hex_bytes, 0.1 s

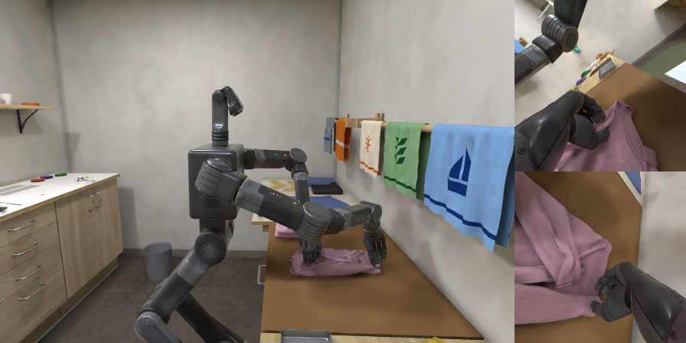R 444 558 1115, 11 95 -31, 34 25 91, 20, tips 15 29 124, 21 64 125, 4 64 125, -13 65 121, -28 67 109. L 184 553 1125, 0 91 -41, 1 41 91, 20, tips 15 -30 125, 21 -64 125, 4 -64 125, -12 -65 122, -28 -67 109. Base. Camera 1390, 0 18 98, 100 1 0

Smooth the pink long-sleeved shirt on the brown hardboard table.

7F98087B97C980B7FABE78007F07FF80080F80080080C8008008008008008008008007FD7BD7C77FB7F6C047FF8148018008008008008008007F97EC8008007F0800800800800
